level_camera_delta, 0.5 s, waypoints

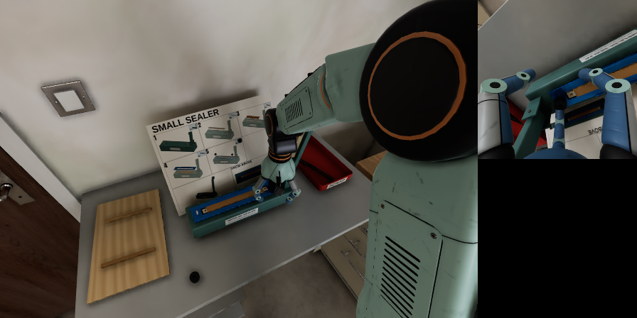R 109 544 398, 2 100 -4, -81 4 59, 85, tips 0 -47 147, 40 23 147, -47 33 146. Base. Camera 635, 0 71 71, 100 0 0

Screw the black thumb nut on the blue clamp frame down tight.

R480500474499501500487t500500500i501500500m512480499 B500500500
